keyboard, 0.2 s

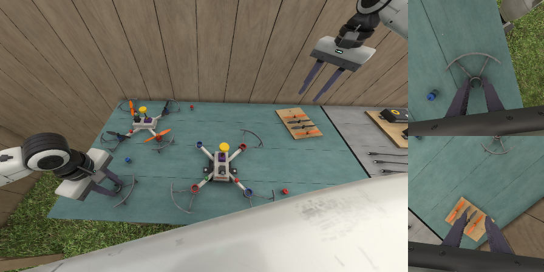R 396 316 430, 0 100 0, -61 0 79, 45. L -319 501 141, 0 100 0, -22 0 -97, 32. Base. Camera 518, 0 80 60, 100 0 0

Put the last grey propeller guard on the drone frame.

L> d5 r25 w3 q4 x11
